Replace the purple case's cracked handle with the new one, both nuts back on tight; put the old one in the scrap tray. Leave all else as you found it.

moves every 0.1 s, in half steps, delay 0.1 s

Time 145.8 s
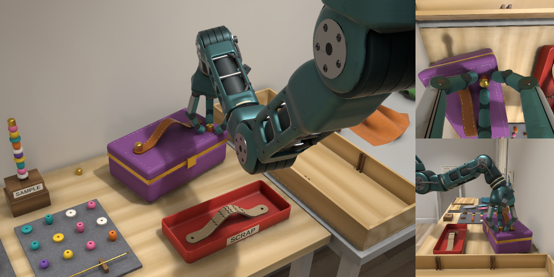C535 R508664502500600500501500400028t500478652i520511652m481511652e528623424

Rt500503500i498499500m502499500
Rt500505500i496498500m504498500
Ri496498500
Rt500505500i496497500m504498500
Rt500501500i499499500m501499500
R500498500t500508496i489494494m511494494
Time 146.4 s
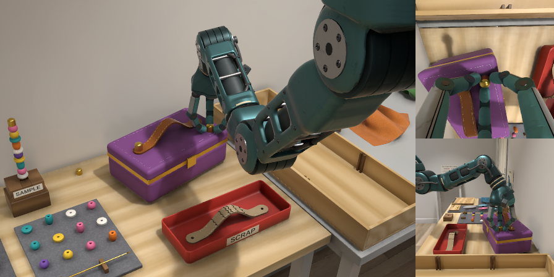C535 R508663502500600500501500400018t500484652i515509653m485509652e528623424

R500496500t500501500i498499500m502499500
R500492500t500505498i494496497m505497497
R498478504t500512494i484491491m515491491
R492466510500498500500t500520489i475486483m524486483
R477470526500496500500t500518490i477487484m522487485
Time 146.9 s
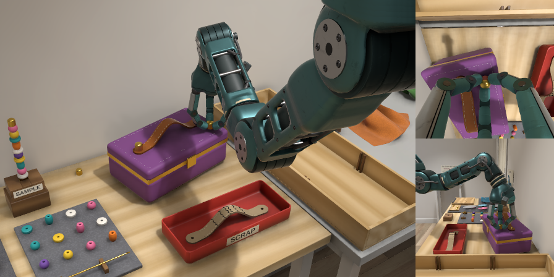C535 R508660502500600500501500400012t500487651i513507651m487507651e528623424

R465486538500496500500t500516491i478487485m521488486
R464496540500496500500i479488486m520489487
R472500530500496500500t500515492i480488487m519489488
R484500516t500514492
hold
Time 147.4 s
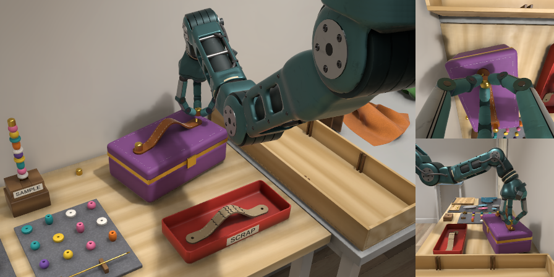C535 R500658511500600499504499400011t500487651i513507651m488507651e523615432

Rm518490489
hold
hold
R502510501
R501520503t500514493
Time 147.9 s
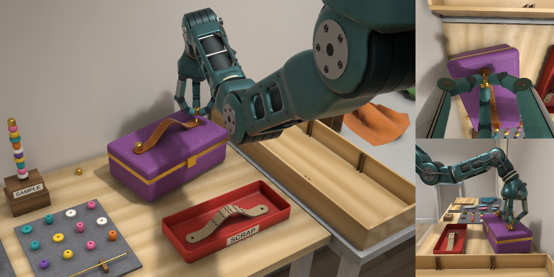C535 R500658511500600500504500400011t500487651i513507651m488507651e523614432

R500522500
R500516500
R500510500i481489488
R500508500t500513493m517491490
hold
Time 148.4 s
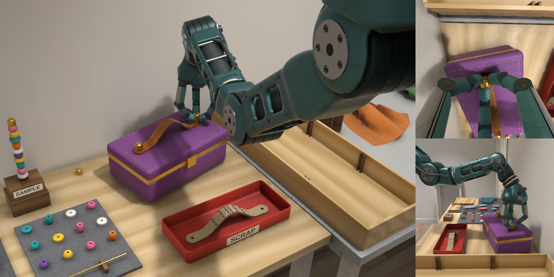C535 R500662511500600500504500400012t500487651i513507651m488507651e523615432

Ri482490489
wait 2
R503500499500512500500
R504500497500530500500
R502500496500564500500m516491490
R502500496497598501500
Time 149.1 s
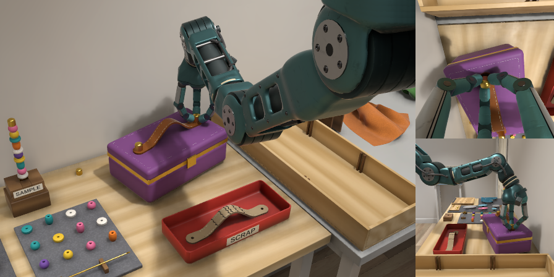C535 R500662511499600500490500401012t500487651i513507651m488507651e521613433

R501500498496616503500t500513493m516491491
R501500498494618506500
R504498497492618514500
R504498497492616523500
R505498496493616528500
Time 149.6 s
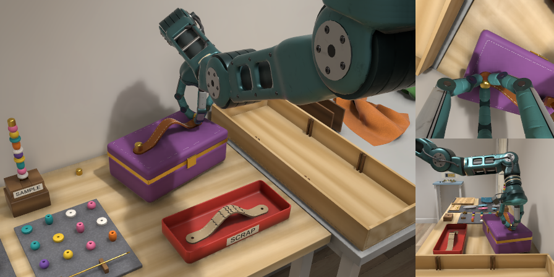C535 R501662511490600499411491456012t500487651i513507651m487507651e516595444

R503498495498616529500
R501496494502616522500
R498496495502618513500
R496496495500618509500t500511494m518491489
R495496497500618509500
